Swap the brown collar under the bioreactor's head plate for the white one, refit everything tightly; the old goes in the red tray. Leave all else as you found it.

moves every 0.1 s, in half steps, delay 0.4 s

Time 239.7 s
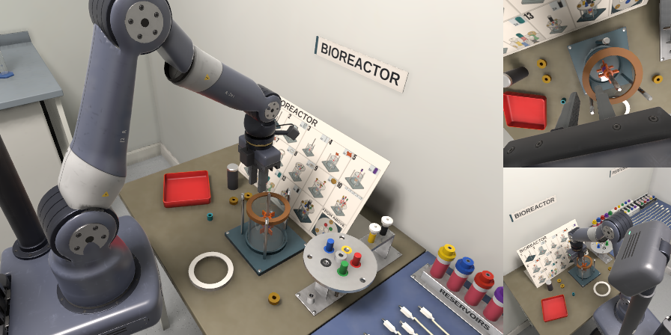C536 R508649439500600500556500417028e457535400

R500508498
hold
hold
R498498498500500500481
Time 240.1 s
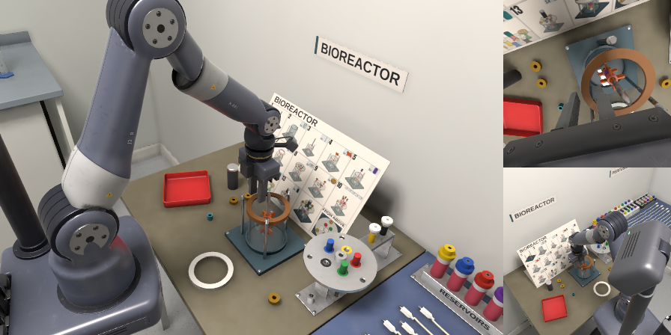C536 R508658439500600500556500417028e461538404

hold
hold
hold
hold
hold
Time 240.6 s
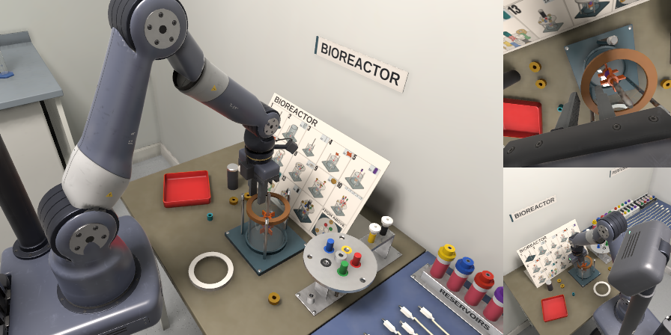C536 R508658439500600500556500417027e462538404

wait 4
R502500498
hold
hold
hold
R500488498
R500472498
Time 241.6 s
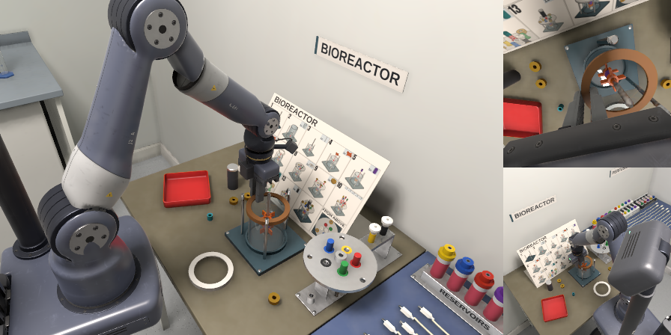C536 R508658439500600500556500417013e462538404

R500444498
R500424498
R500430498500498500500
R491452505500494500500
R448474540500492500500
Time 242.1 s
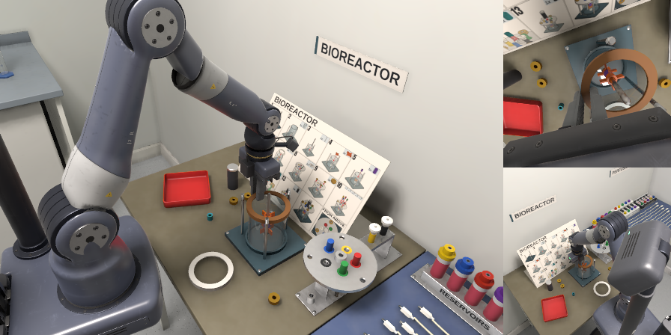C536 R508655439500600500556500417013e460537403

R404492573500490500500
R392504579500490500500
R401510570500490500500
R411516565500488502500
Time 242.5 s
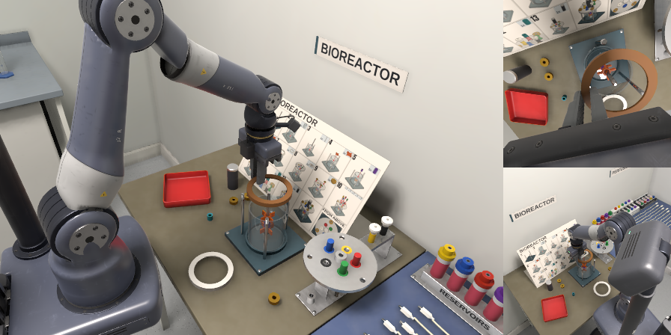C536 R508642439500600500557500418013e453533398

R412520562500488502500
R413526564502490500500
R415532564502490500500
R416540562500490502500
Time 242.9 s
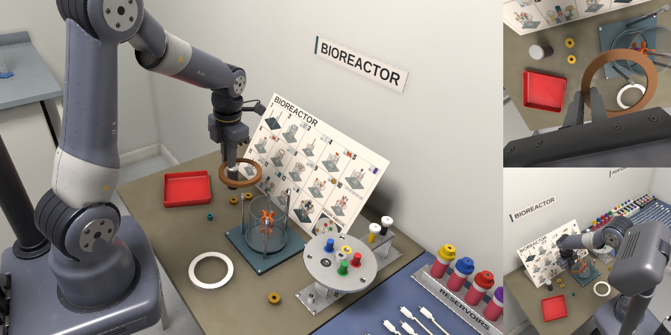C536 R487642455501600499563499423013e445532402

R420548559500490502500
R425558553502490500500
R433570548502490500500
R444582539502488500500
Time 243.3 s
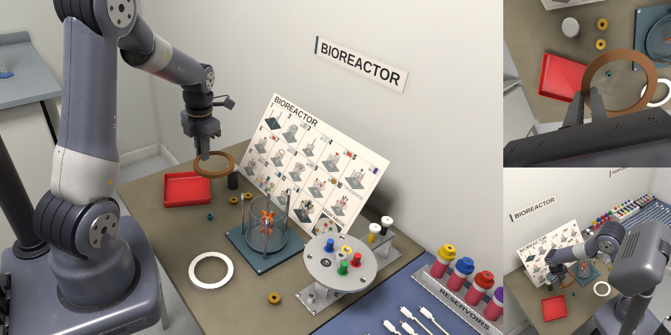C536 R466649471501600499570499429013e440536414

R457590531502488502500
R474584519500490502500
R489568507500492500500
R498538500502494500500
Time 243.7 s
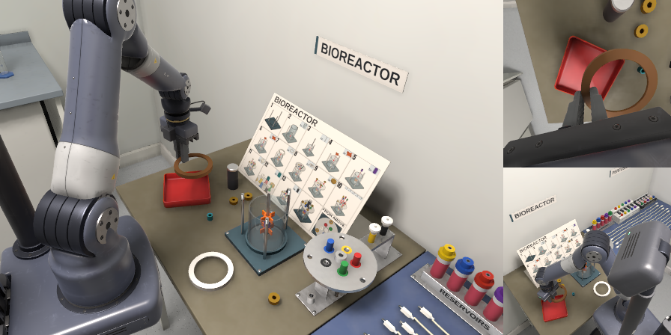C536 R450662483501600499576499435013e437544429

hold
hold
hold
R498504500
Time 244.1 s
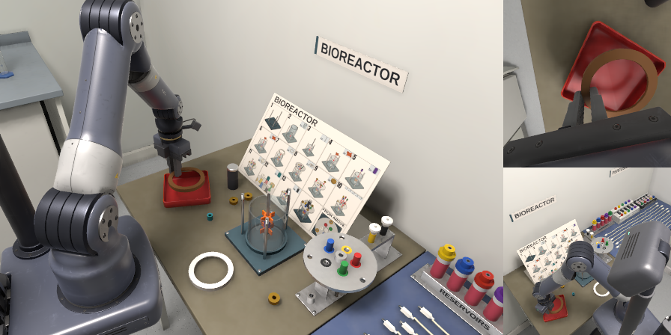C536 R445678487500600500580500440013e436551438

R498510502
R498526500
R500536498
R500530498
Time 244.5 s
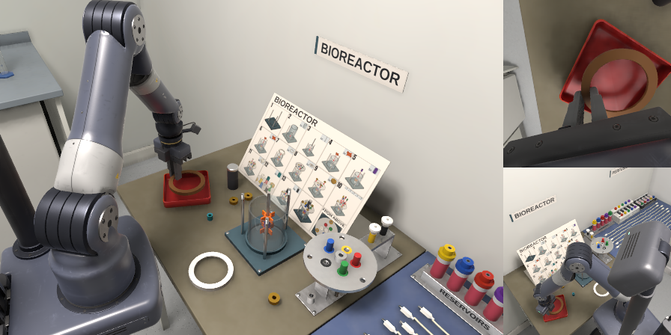C536 R445680487500600500581500441013e437552440

R500518498
R500508498
hold
hold
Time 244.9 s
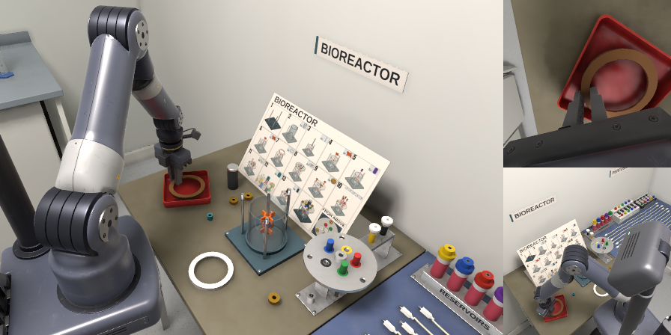C536 R445686488500600500581500441013e437555443

R500502498
R500500498500502500510
R500500498500502500506
hold
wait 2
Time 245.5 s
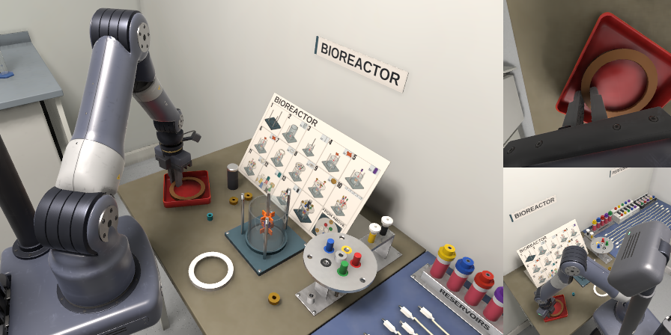C536 R445687488500600500581500441013e437557444

hold
R500472498
R502444496500500500508
R506430481500504500500
R514432464500508500500
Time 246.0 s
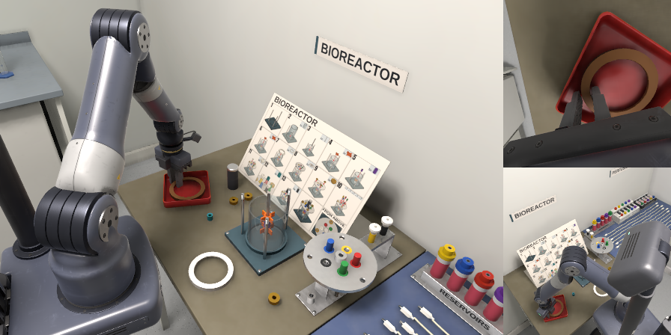C536 R445687488500600500580500440019e437557444

R521440441500510500500
R529450422500510500500
R534464412500510500500
R536476405498510500500
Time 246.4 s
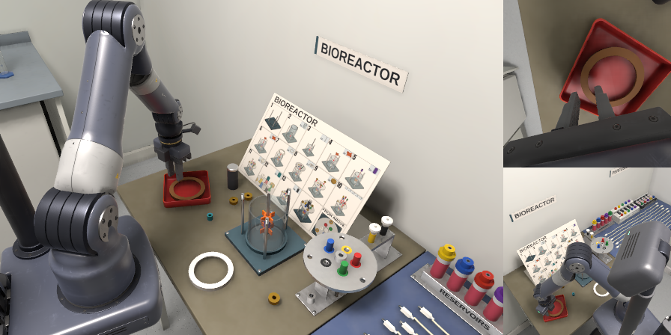C536 R446676485500600500579500439027e437548435

R536484405498510500500
R537490405500510498500
R537496403500510498500
R537502401500510500500
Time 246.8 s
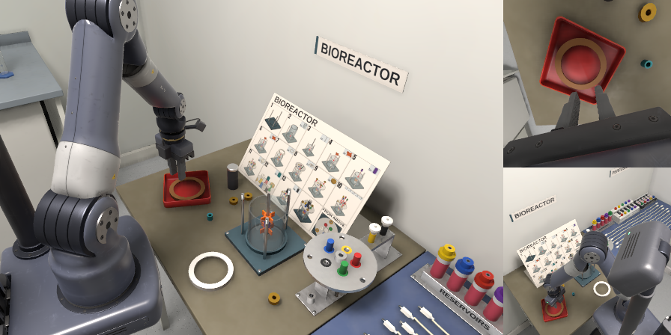C536 R452667469500600501574501433027e439538420

R537508403500510500500
R536514405498510500500
R534520410498510500500
R534530410500510500500
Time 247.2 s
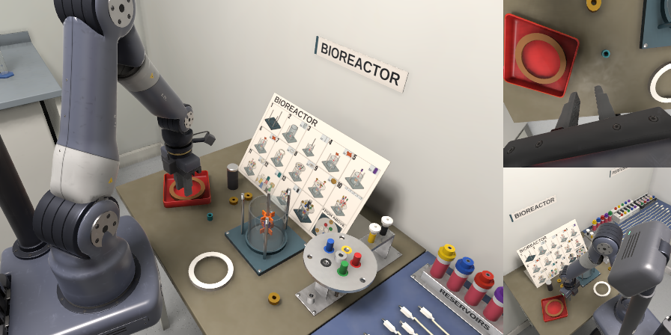C536 R459665451500600500569500428027e441534411

R533544416500510498500
R530554426498510498500
R519556452498508500500
R509552473500508500500
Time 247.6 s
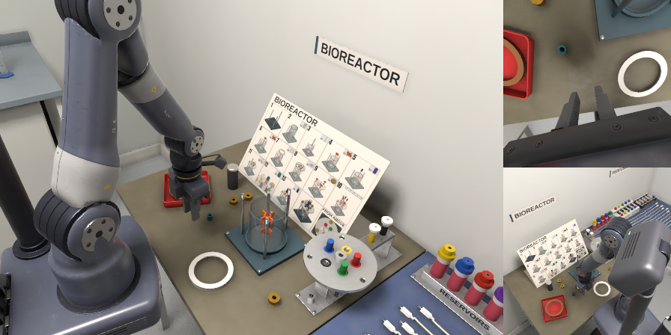C536 R467668430500600500564501423027e446532403

R505530489500506498500
R502510496
hold
hold
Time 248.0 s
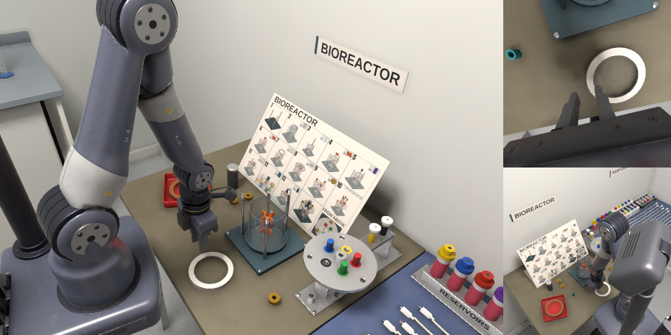C536 R473680414499600500557501418027e463540406

hold
hold
R502498500
hold
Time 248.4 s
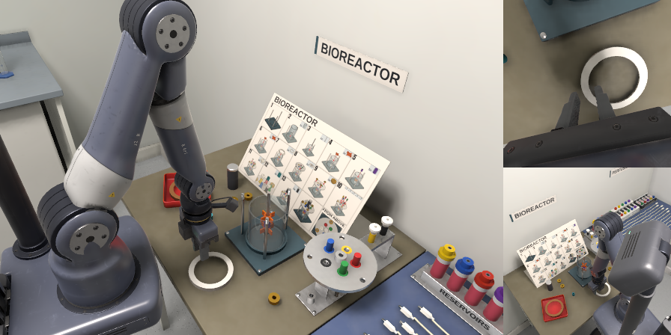C536 R473683413500600500556500417027e465541407

R502500500
hold
hold
hold
R498514500
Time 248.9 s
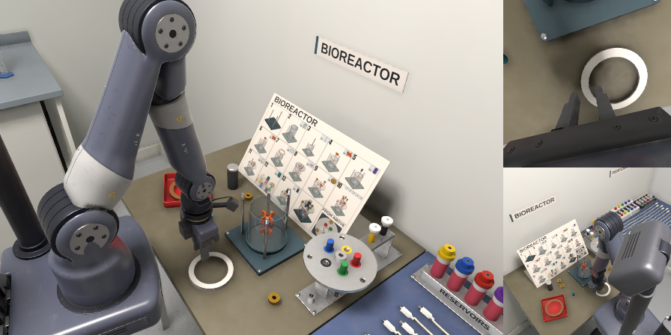C536 R473683414500600500556500417027e464541407

R498526500
R498526500
R500518498
R500508498
R500502498
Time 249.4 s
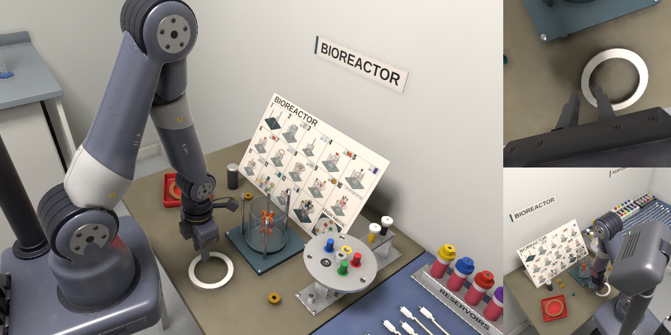C536 R473684414500600500556500417027e466542408

hold
R500500498500500500482
hold
hold
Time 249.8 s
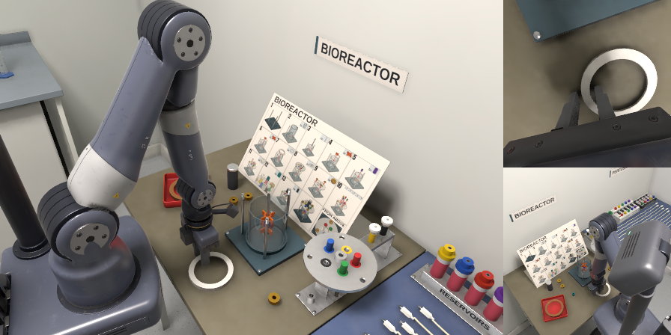C536 R473689414500600500556500417027e470546411

hold
hold
hold
R500498500500500500497
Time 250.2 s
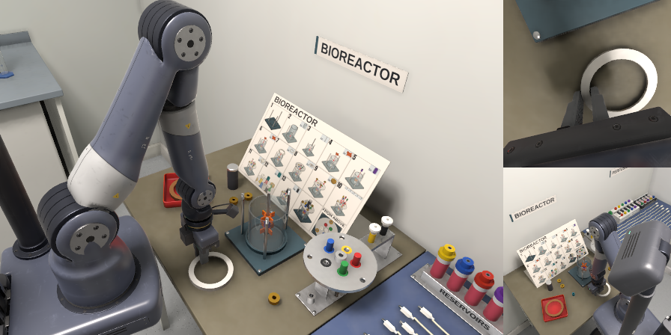C536 R473689414500600500556500417012e470546411

hold
hold
R500500498
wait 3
R500488498
R500472498
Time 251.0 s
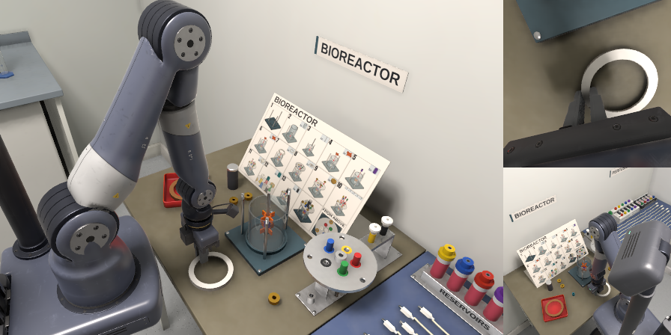C536 R473689414500600500556500417012e470546411

R498448498
R500424498
R500408500
R500400500
R500396500
R502398500
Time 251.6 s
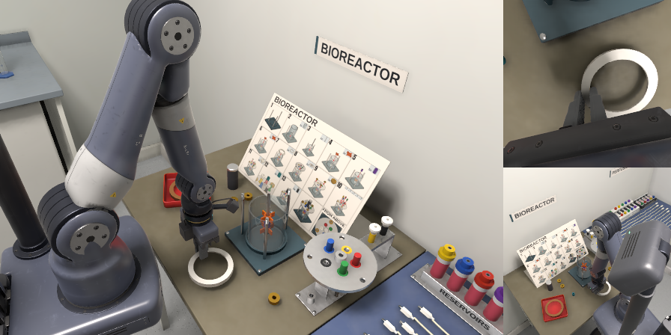C536 R473680414500600500556500417012e459537403

R509408505
R520422514
R544438531
R568450547
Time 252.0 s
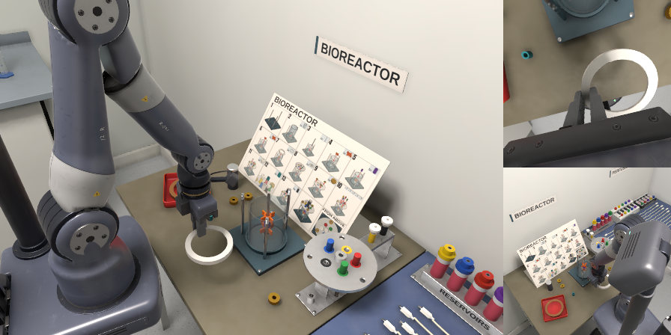C536 R473661414501600500556500417012e441528389

R581468555
R585480561
R586492563
R583502561
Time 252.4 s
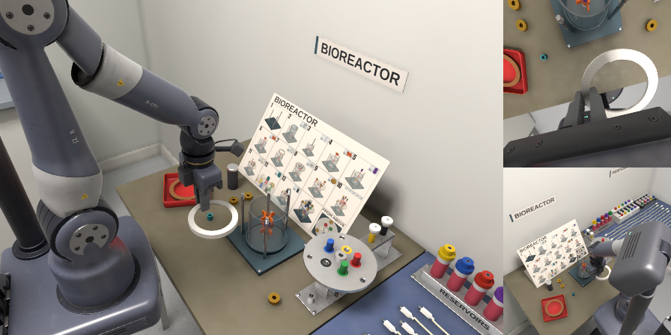C536 R479642418501600500556500417012e431526382

R572514550
R557526538
R531538521
R509544505
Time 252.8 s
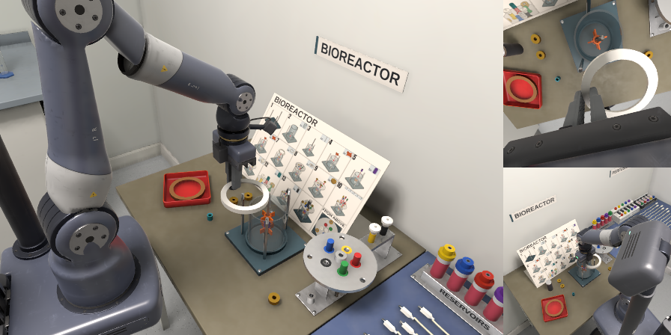C536 R498638432500600500556500417012e446530392

R498530498
hold
hold
R500498498
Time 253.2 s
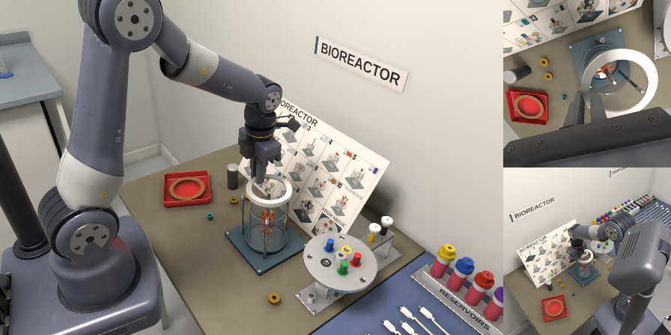C536 R508645439500600500556500417012e456535400

R500502498
R500516500
R500532500
R500538498
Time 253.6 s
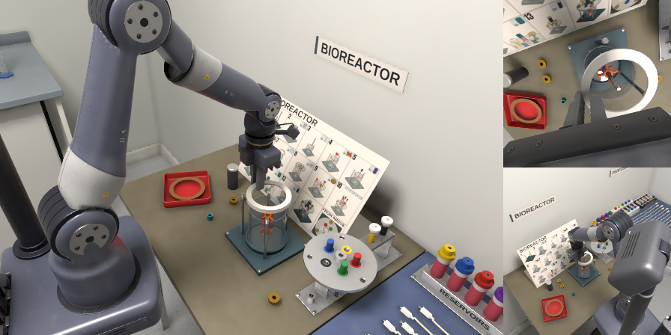C536 R508648439500600500556500417012e456535400

R500536498
R500528498
R500522498
R500512498
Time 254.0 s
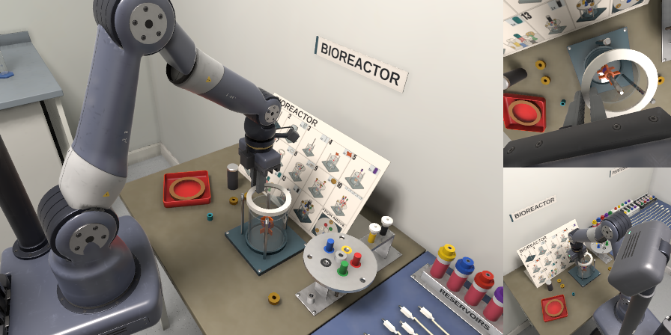C536 R508653439500600500556500417012e459537402

hold
hold
R500502498
R500500498500500500510
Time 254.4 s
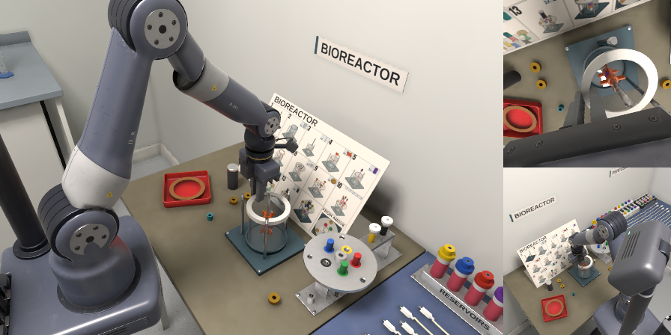C536 R508658439500600500556500417012e462538404

hold
hold
R498498498
hold
hold
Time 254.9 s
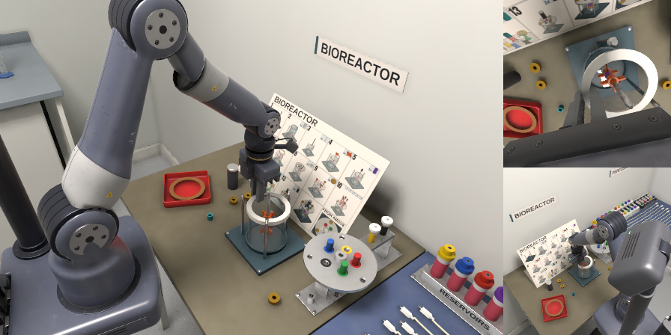C536 R508658439500600500556500417016e462538404

hold
hold
hold
R500498496
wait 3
R498470498
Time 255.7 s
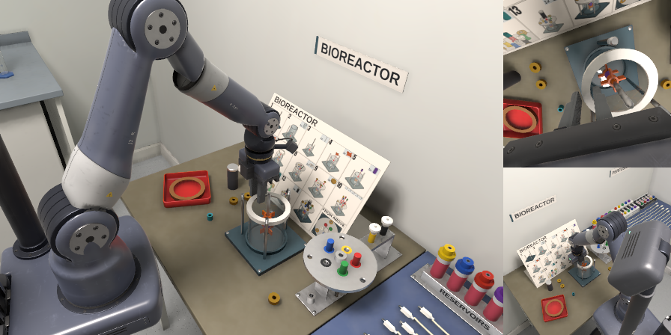C536 R508658439500600500556500417022e462538404

R498440498
R500424500500506500500
R506424495500514500515
R523438475500532500500
R545456455500548500500
